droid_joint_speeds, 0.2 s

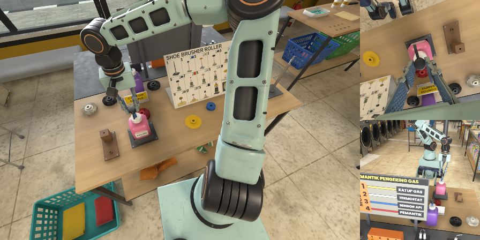R joints 26 42 79 108 -45 70 -119, 416 219 1034, 0 -2 -100, -11 99 -2, 28. Torso joints 376. Camera -10 118 1502, 56 -14 -82, -23 -97 0

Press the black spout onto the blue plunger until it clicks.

[0.00, 0.10, -0.06, -0.04, -0.03, -0.06, -0.07, 0.89, 0.000]
